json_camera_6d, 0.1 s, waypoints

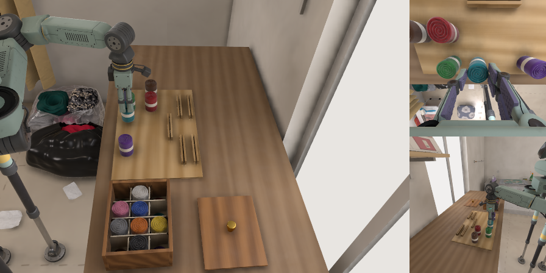R -265 -116 1174, -8 69 72, 11 72 -68, 43. Base. Camera 887, 8 -69 -72
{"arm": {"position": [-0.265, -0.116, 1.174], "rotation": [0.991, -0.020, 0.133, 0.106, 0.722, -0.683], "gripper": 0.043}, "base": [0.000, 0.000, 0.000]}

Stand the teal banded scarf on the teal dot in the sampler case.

{"arm": {"position": [-0.256, -0.153, 1.121], "rotation": [0.991, -0.015, 0.133, 0.103, 0.721, -0.685], "gripper": 0.038}, "base": [0.000, 0.000, 0.000]}
